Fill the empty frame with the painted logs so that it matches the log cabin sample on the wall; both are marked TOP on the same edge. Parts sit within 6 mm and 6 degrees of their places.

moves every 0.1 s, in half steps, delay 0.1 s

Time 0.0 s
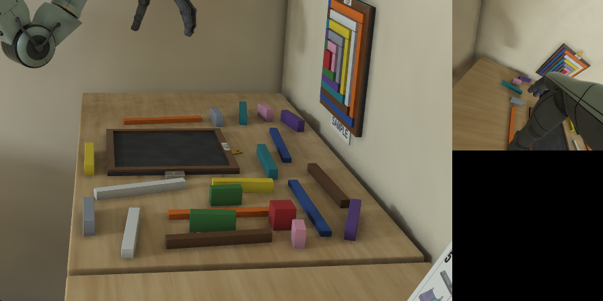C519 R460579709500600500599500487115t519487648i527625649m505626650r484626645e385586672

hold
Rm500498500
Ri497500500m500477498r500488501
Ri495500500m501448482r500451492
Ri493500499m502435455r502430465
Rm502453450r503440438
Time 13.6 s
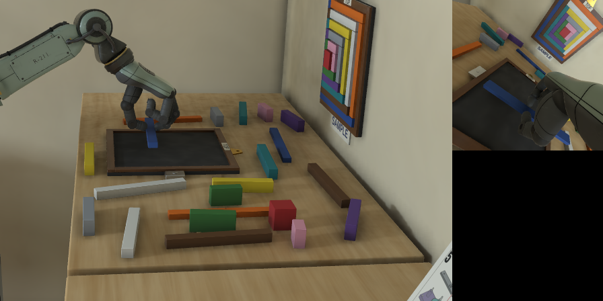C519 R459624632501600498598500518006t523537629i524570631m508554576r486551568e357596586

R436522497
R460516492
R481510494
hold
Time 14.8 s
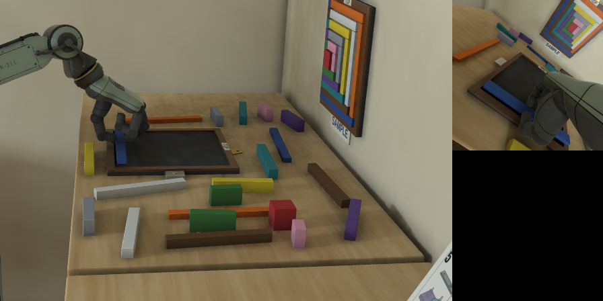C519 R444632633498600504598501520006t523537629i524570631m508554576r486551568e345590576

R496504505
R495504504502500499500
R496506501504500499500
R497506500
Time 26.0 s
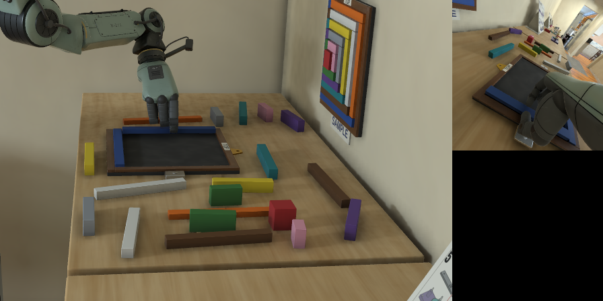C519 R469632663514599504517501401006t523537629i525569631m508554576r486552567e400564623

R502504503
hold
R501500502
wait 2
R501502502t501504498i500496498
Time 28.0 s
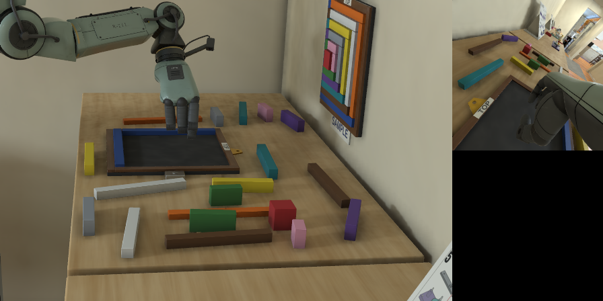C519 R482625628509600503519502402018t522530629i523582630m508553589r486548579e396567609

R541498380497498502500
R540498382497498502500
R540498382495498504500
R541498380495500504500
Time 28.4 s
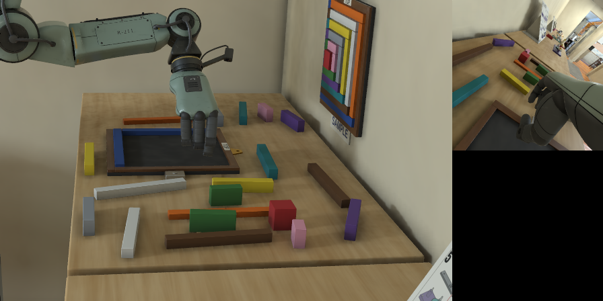C519 R491624601505600503520502402018t522531629i523582630m508553590r486548580e395567604

R542498385495500504500
R538498396497498502500
R533498409497498502500
R524500431
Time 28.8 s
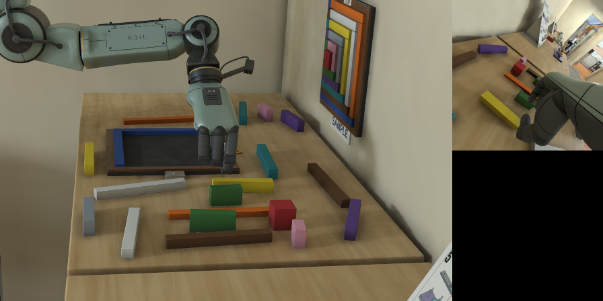C519 R500624577501600502521501402018t522531629i523582630m508553590r486548580e401566601

R516498454
R508500477497500500500
hold
hold
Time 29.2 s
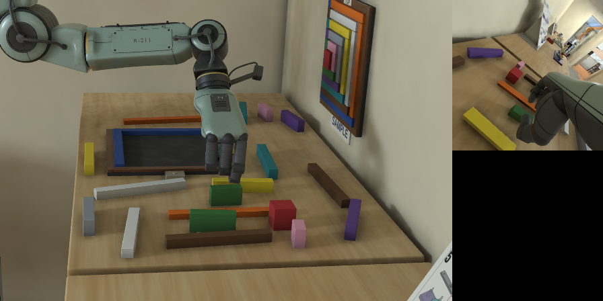C519 R502624568500600501522501402018t522531629i523582630m508553590r486548580e405566599

hold
R499512498t500501500i500498500
R496524498498502501500t500505500i500495500
R496526498
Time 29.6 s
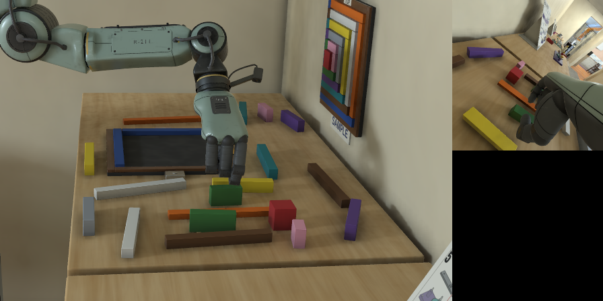C519 R502626568500600500522500402017t522531629i523581630m508553590r486548580e405566599

R500520500i501495500
R500512500i501495500
R500506500t500501500i501495500
Rt500502500i500495500
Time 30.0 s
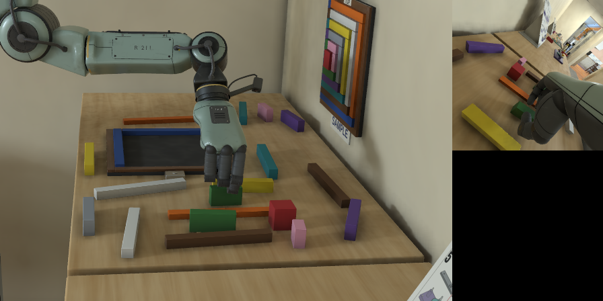C519 R502629568500600499521499402009t522536629i524575630m508553590r486548580e406566599

Rt500503500i500495500
Rt500503500i500495500
Rt500501500i500498500
Rt500501498i500498498m500500499r500500499
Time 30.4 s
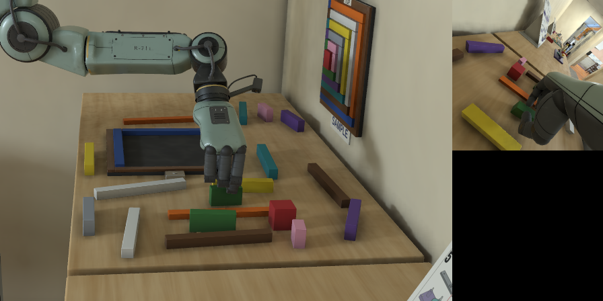C519 R502630568500600499521499402005t522537629i524571631m508553590r486548580e406566599

Rt501504497i501496497m500500496r500500497
Rt501506497i501494497r500500496
Rm500500496
Rt500508497i501493497m500500496r500500497
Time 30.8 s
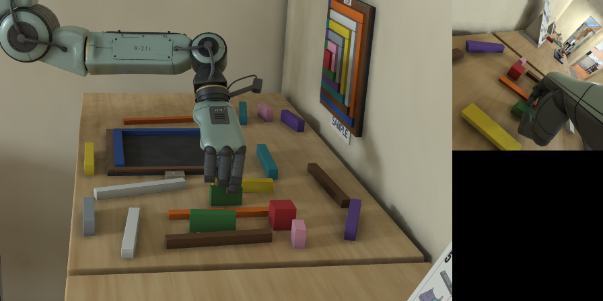C519 R502630568500600499521499402006t523537629i524570630m508553586r486548576e406566599

Rm500500496r500500497
R492498499m500500496r500500497
R483498497m500500496r500501497
R476498498m500500496r500501497
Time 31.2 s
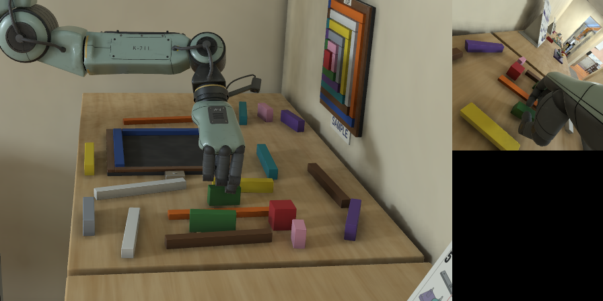C519 R501629568500600499521499402005t522537629i524570631m508553582r486548573e405566599

R469500498
R469500498m500501497r500501497
R473500497
R480500497
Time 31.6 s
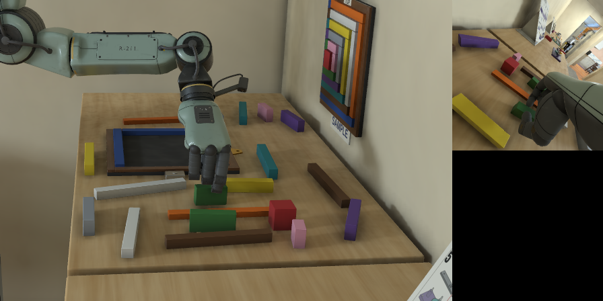C519 R495629567500600499521499402006t522537629i524570631m508553577r486550569e399567599

R484504499r500502499
R493502500
R497500500
hold
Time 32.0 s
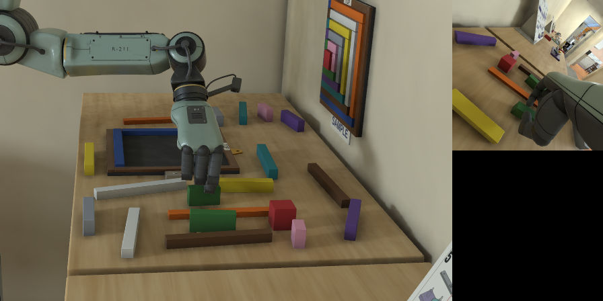C519 R492630567500600499521499402006t522537629i524570631m508554576r486552568e395567599

hold
R500502500t501506498i501495498
Rt500502499i500498499
Rt500499500i500501500
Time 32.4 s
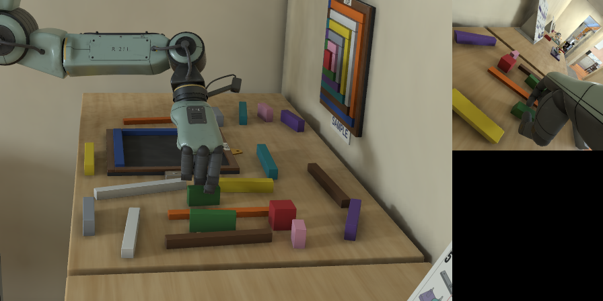C519 R492630567500600499521499402006t522537629i524570631m508554576r486552568e395567599

R500498500
R500488500t500498500i500501500
R503480498t500497500i499505500m500499503r500499503
R518480487t500495500i499508500m500499507r500497507
R534484472500502500500t501494500i499510500m500500507r500497508
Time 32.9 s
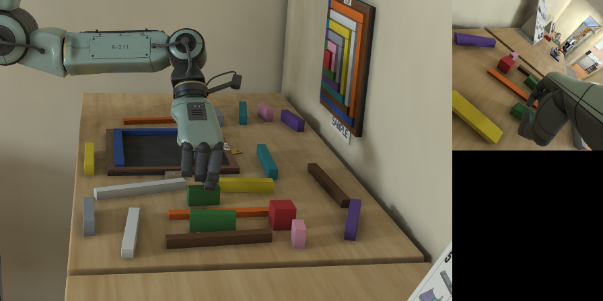C519 R492627567500600499521499402009t522535629i524572631m508554577r486552568e395567599

R552492459500504500500t500496500m500500507r500498507
R559500452t500499500m500500506r500499505
R549506459500502500500t500501500m500499505
R533510474r500500502
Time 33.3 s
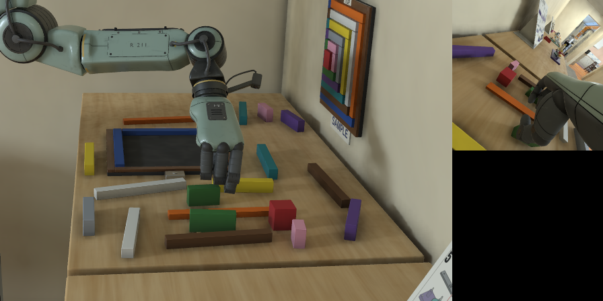C519 R502626559500600500519500402019t522530629i523582631m508553586r486548578e407565597

R515506487m500500502
hold
hold
R501500502
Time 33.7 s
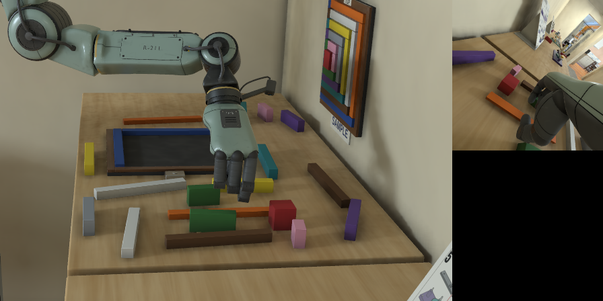C519 R507627555500600500518500402018t522531629i523582631m508552589r486548580e412564595

R501504502t500502500i500498500
R500524500502500499500t500505500i500495500
R498542501
R498538501i501495500
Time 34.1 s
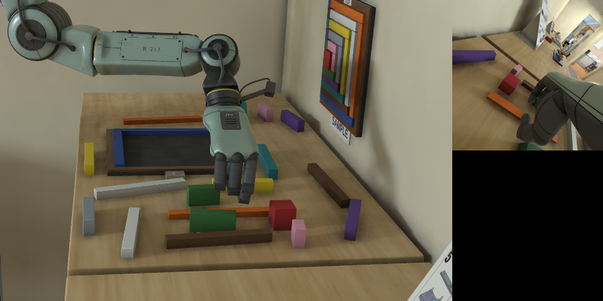C519 R507629555500600500519500402015t522532629i523580631m508553590r486548580e412564595

R498524501t500502500i501495500
R500512500i501495500
R500508500t500502500i500495500
Rt500503500i500495500
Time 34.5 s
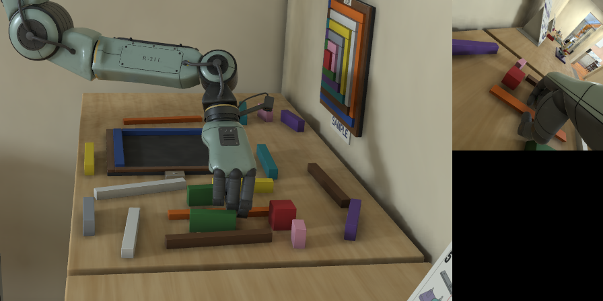C519 R507635555500600500518500402008t522536629i524574631m508553590r486548580e412564595

Rt500503500i500495500
Rt500500499i500499499
Rt501502498i501497498m500500498r500500498
Rm500499496r500500496
Rt501505498i501495498
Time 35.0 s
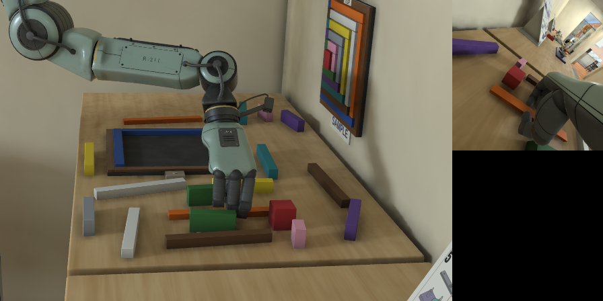C519 R507636555500600500518500402006t522537629i524570631m508553589r486548579e412564595

Rt500505498m500500496r500500496
Rt500506498i501494498m500500496r500500497
Ri501494497m500500496r500500497
R500498500t500507497i501493497m500500496r500501497
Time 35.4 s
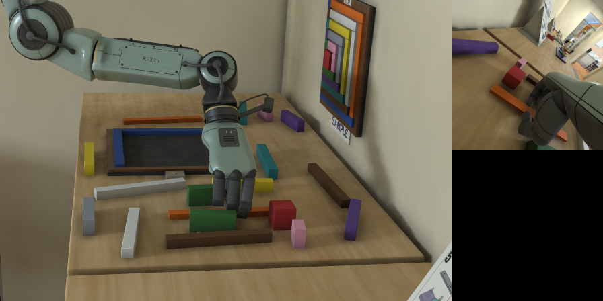C519 R507636555500600500518500402005t522537629i524570631m508552584r486548574e412564595

R500492500
R500482500t501508497m500500496r500501497
R498464501
R499450506500498500500i501492496m500501497r500501497
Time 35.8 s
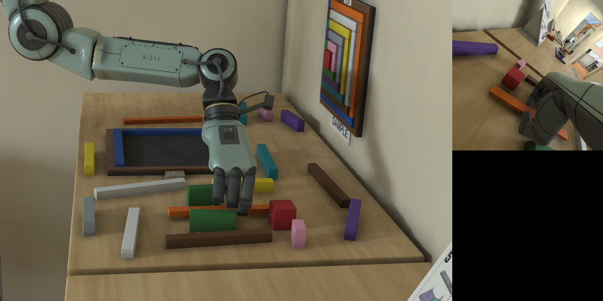C519 R507634555500600500518500402005t522537629i524570631m508552579r486549571e412564595

R496452532500482500500
R493464565500466500500
R489478587498456501500m500501499r500501499
R489488597500450500500
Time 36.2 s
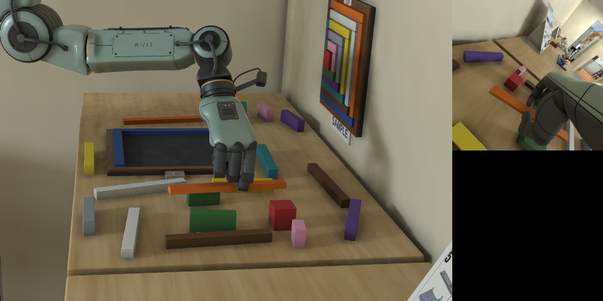C519 R506625560501600500528500404006t522537629i524570631m508553577r486550568e406565597

R489496597501450502500
R489500597501450502500
R490502599502448499500
R490502599502448499500
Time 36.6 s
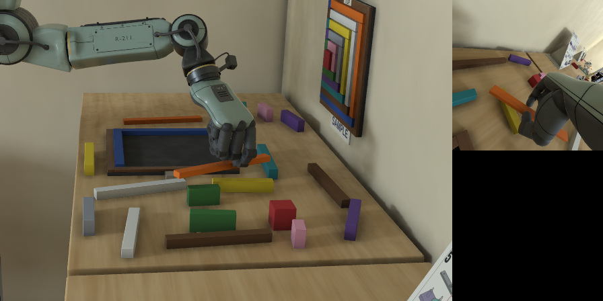C519 R503622584500600499564500423006t522537629i524570631m508554576r486551567e395568600

R490500599503448500500
R489500600503448500500
R490502599502448499500
R490502599503448500500
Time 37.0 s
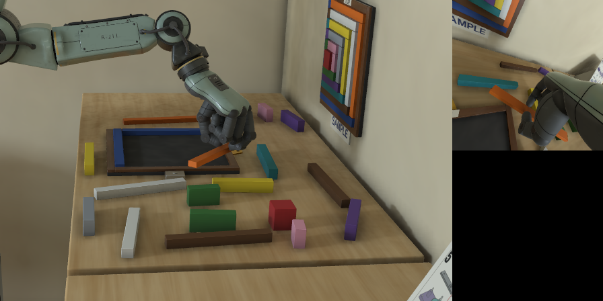C519 R501622606500600499589500454006t522537629i524570631m508554576r486551567e387568600

R490504599503448500500
R490508599503450500500
R491512589503454500500
R493514575503460500500
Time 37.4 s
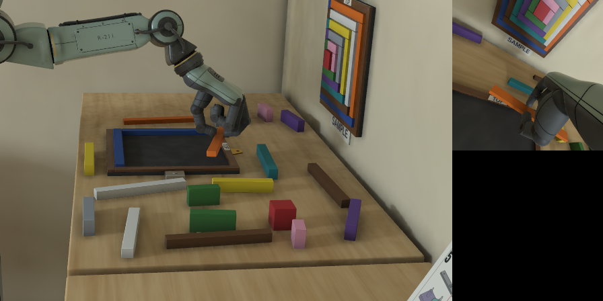C519 R498623628500600499600500492006t522537629i524570631m508554576r486551567e386568600

R496518555503472500500
R497522537503482500500
R499514518502490499500
hold
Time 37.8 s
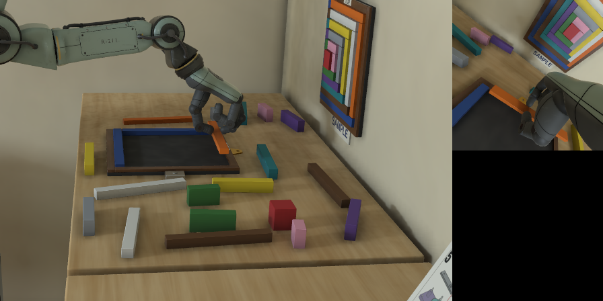C519 R497627641500600500599500514006t522537629i524570631m508554576r486551567e388568601

hold
hold
R500510500504502499500
R500520500507502500500
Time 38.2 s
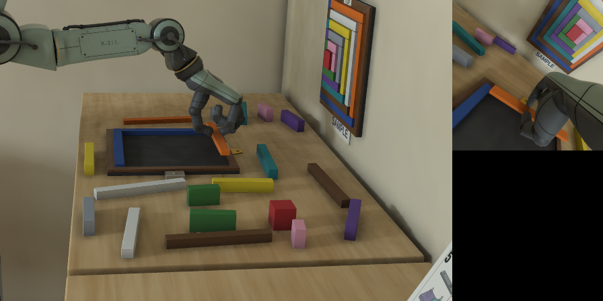C519 R497627641501600500599500516006t522537629i524570631m508554576r486551567e387568601

R500520500
R500514500
R501506504
R501504504
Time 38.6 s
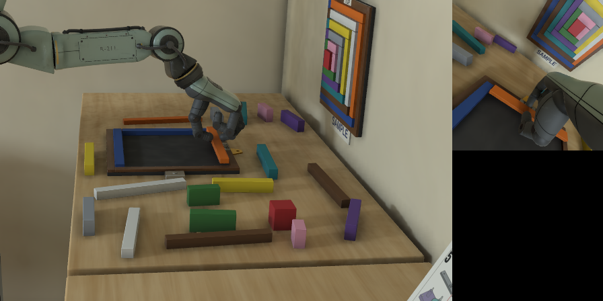C519 R497631642501600503599499515006t522537629i524570631m508554576r486551567e387568601

R502508503
R502512503
R503508500
R503504500
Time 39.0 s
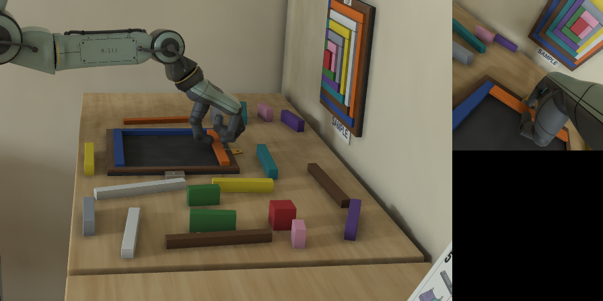C519 R497633642500600503599499515006t522537629i524570631m508554576r486551567e388568601

hold
R500502500
hold
hold
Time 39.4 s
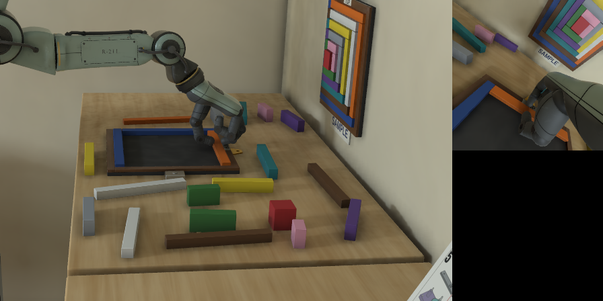C519 R498634642501600503599499515006t522537629i524570631m508554576r486551567e388568601

R502502499t501506497i501495497
Rt500502499i500498499
Rt500499500i500501500
R502500499
R502492499t500499500i500502500
R500482503500498500500t500498500
R493476510500490500500t500497500i499505500m500499503r500499503
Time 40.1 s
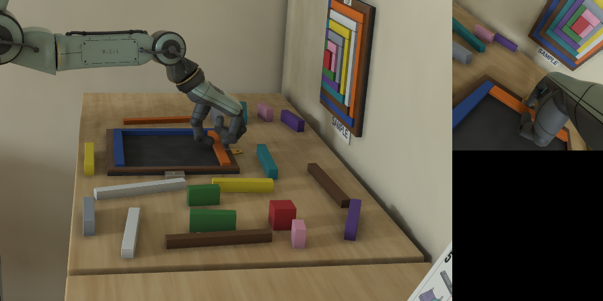C519 R498633642501600503599499515008t522536629i524571631m508554576r486551567e388568601

R484478522500480500500t500494500i499508500m500499506r500498506
R475484533500470500500t500494501i499509500m500500507r500497508
R469490542500460500500t500497500m500500507r500498507
R464494549500452500500t500500499m499500507r500499506
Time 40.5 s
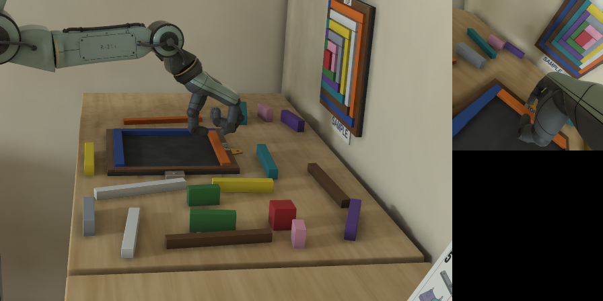C519 R495629647500600503596499529017t522530629i523579631m508553581r486549573e387568601

R463494554500448500500t500502499m499499506
R461496556500446500500
R461498556500448500500m500500502r500500501
R461500556501448502500
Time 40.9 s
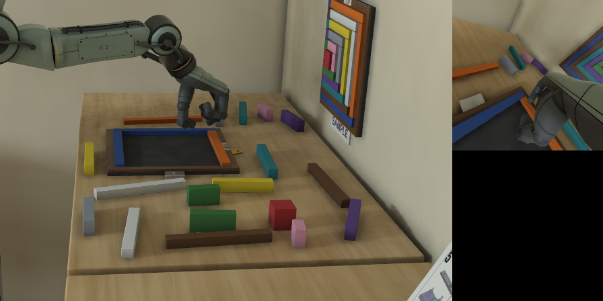C519 R486627658500600502578499563017t522531628i523582631m507552589r486548579e387568601

R461498556501446502500
R460500554500446500500
R461500556500448500500
R460500557501448502500
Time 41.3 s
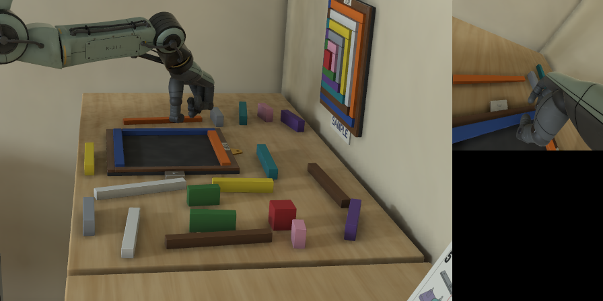C519 R477627670500600501546499589017t522531629i523582631m508553590r486548579e390568603

R460502557501446502500
R461502556501448502500
R461502556500448500500
R464504549500452500500
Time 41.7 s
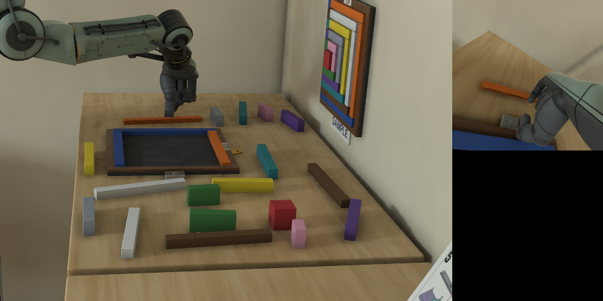C519 R468628682500600500508500600017t522531628i523582631m508553590r486548579e397567608

R469506542500460503500
R476508532500470503500
R484508522501480502500
R493506510501490502500
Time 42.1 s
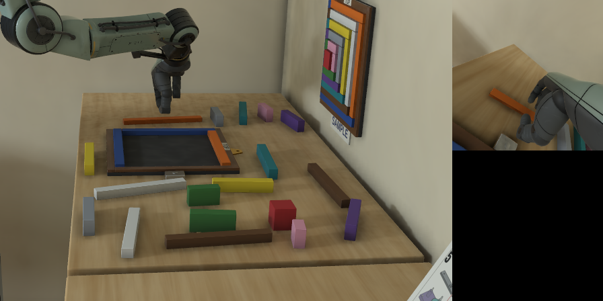C519 R461629692500600500477500597017t522531628i523582631m508553590r486548579e403565614

R500502503500496500500
hold
hold
R498512501t500501500i500498499
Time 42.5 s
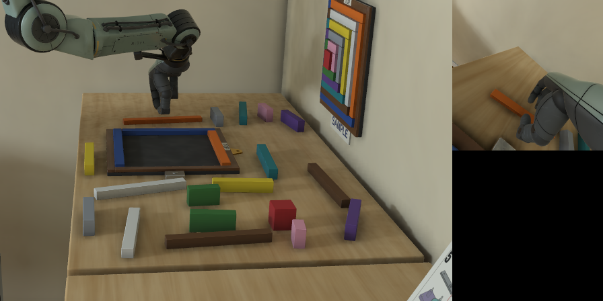C519 R460630693500600500472500596017t522531628i523582631m508553590r486548579e405564615

R498524504t500505500i500494499
R498524504
R500518503i501495500
R500512500t500502500i501496500
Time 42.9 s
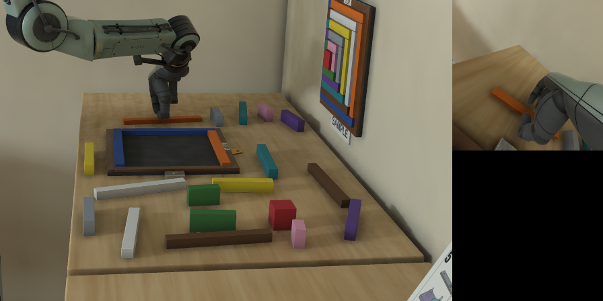C519 R460634694500600500472500596011t522534629i523577630m508553590r486548579e405564616

R500508500i501496500
Rt500502500i500495500
R500500500t500503500i500495500
Rt500503500i500495500
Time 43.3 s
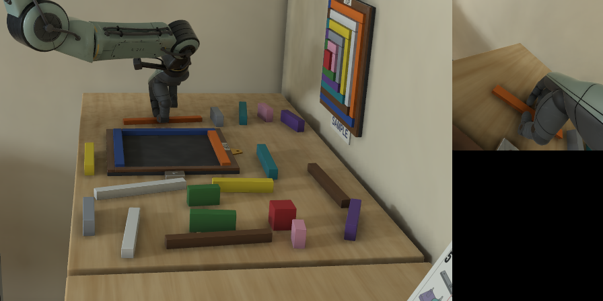C519 R460636694500600500472500596007t522537629i524572630m508553590r486548579e405564616

Rt500500499i500499500
Rt500502498i500497498m500500498r500501499
Rt501504497i501496497m500500496r500500496
hold
Rt501506498i501494497m500500496r500500496
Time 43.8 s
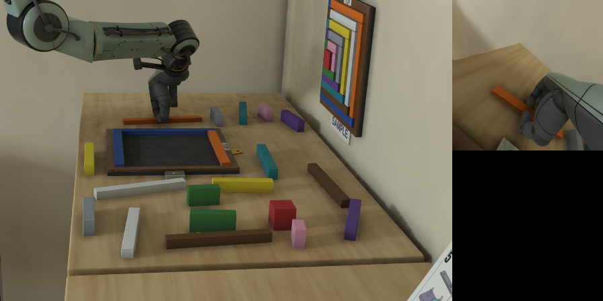C519 R460636694500600500472500596005t522537628i524571630m508553587r486548577e405564616

Rt500507498i501493497m500500496r500500497
R500498500m500500496r500500497
R500492500m500500496r500501497
R500484497t501507497m500500496r500501497
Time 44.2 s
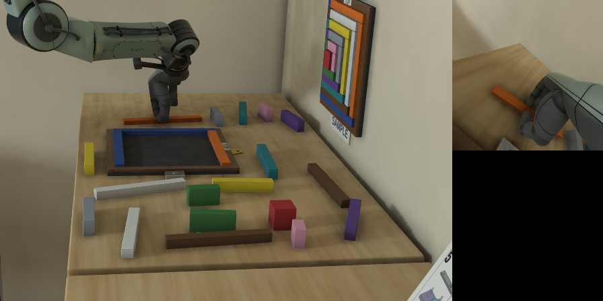C519 R460635694500600500472500596005t522537629i524570631m508553582r487548573e405564616

R501472484500502500500
R502462466m500500497r500501497
R508466437501502502500
R512476412501504502500m500501497r500501498
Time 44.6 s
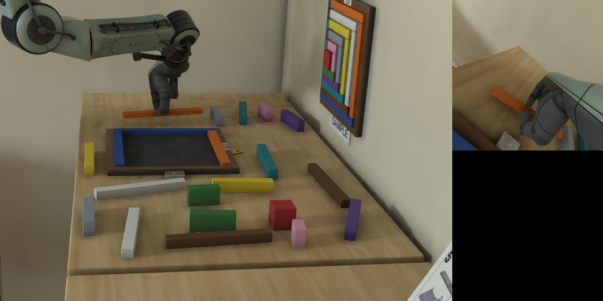C519 R461629688500600500473500596005t522537629i524570630m508553578r486550569e403565613

R515486392498506501500
R515494382498504501500r500502499
R516498379498504501500
R516500379497506502500
